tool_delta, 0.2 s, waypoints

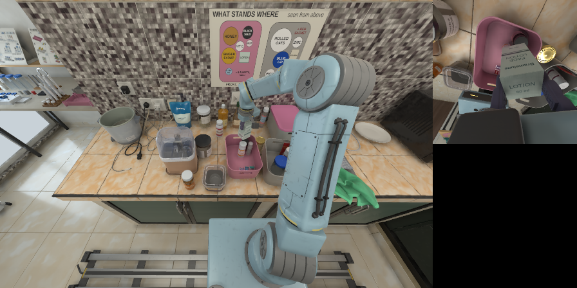R 132 485 540, 0 100 0, 85 0 53, 47. Base. Head 0 49. Camera 1558, 0 75 66, 100 0 0

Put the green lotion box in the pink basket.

R445483499500499550491 B500500500
